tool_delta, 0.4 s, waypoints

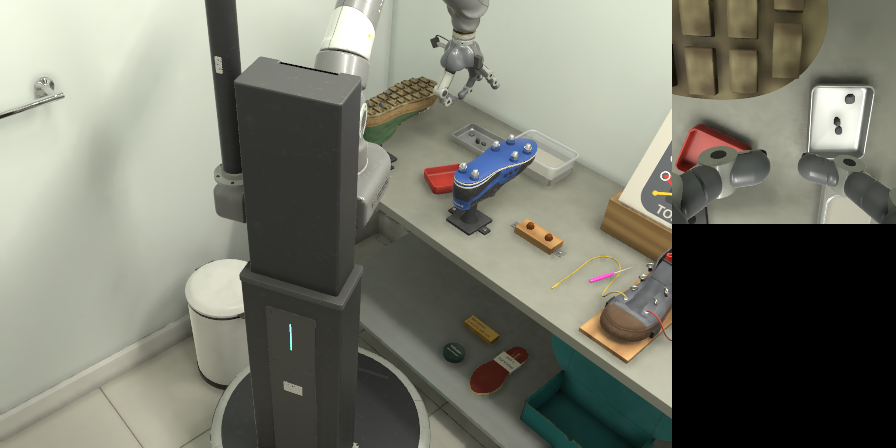R 340 1003 1734, 2 100 1, 77 -2 64, 20, tips 0 -23 158, 30 124 157, 0 21 161, -30 124 157. Base. Camera 1176, 1 64 77, 100 -1 0

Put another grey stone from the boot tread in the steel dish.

R599380453502499500499t500500500m500500500r500500501 B500500500
